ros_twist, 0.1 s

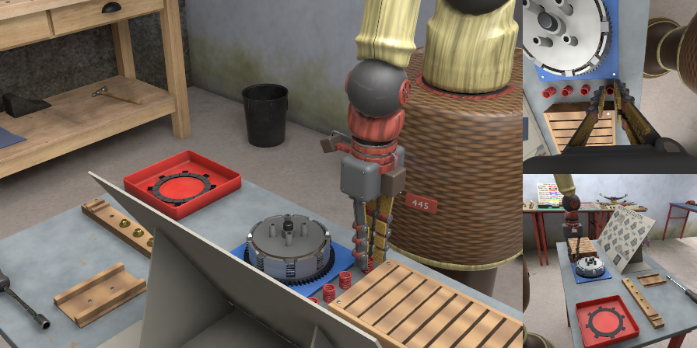R 428 2 35, -1 0 -100, -98 17 1, 17. Camera 1154 331 620, -71 -51 -49, -57 82 -3

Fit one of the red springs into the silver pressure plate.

twist: {linear: {x: 0.001, y: 0.000, z: 0.008}, angular: {x: 0.00, y: 0.00, z: 0.00}}
gripper: {position: 0.012}
